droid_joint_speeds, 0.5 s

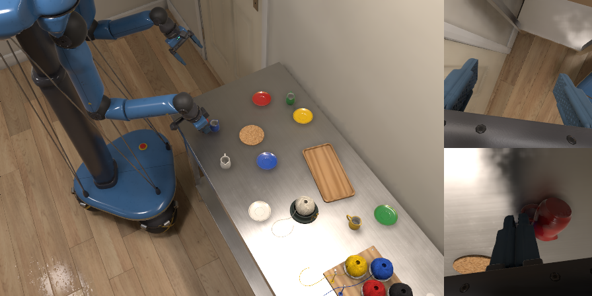R joints 12 -8 110 11 -87 -36, 444 -250 33, 29 14 -95, -42 91 0, 5. L joints -12 -16 124 3 -78 129, 431 129 91, 48 -16 -87, -80 -49 -35, 94. Torso joints 737. Base. Camera 443 -1333 1441, 3 57 -82, 99 -14 -6

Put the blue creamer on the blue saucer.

[0.04, 0.11, 0.15, -0.03, -0.23, 0.14, 1.00, 0.00, 0.00, 0.00, 0.00, 0.00, 0.00, 0.00, 0.000, 0.000, 0.000, 0.000]
